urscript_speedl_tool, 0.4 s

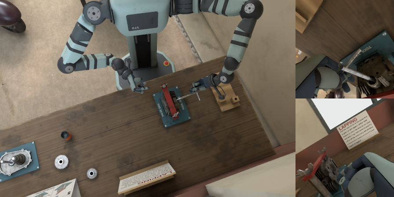R -28 1234 457, 97 17 -16, -16 1 -99, 0, tips 17 37 67, 15 40 104, 5 37 62, -8 34 55. L 189 1203 426, -91 28 -30, -12 -88 -45, 0, tips 12 -52 97, 18 -35 102, 3 -24 94, -9 -37 46. Base. Camera 1335, -2 95 31, 100 2 0

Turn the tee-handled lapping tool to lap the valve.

speedl(in_tool([0.000, 0.001, -0.001, 0.00, 0.00, 0.00]), a=5) # right
rq_move(255) # right
set_thumb([0.000, 0.000, 0.000]) # right
set_index([0.000, 0.000, 0.000]) # right
set_middle([0.000, 0.000, 0.000]) # right
set_ring([0.000, 0.000, 0.000]) # right
speedl(in_tool([0.007, 0.032, 0.001, -0.01, 0.01, -2.07]), a=5) # left
rq_move(255) # left
set_thumb([0.000, 0.000, 0.000]) # left
set_index([0.000, 0.000, 0.000]) # left
set_middle([0.000, 0.000, 0.000]) # left
set_ring([0.000, 0.000, 0.000]) # left
set_base([0.000, 0.000, 0.000])
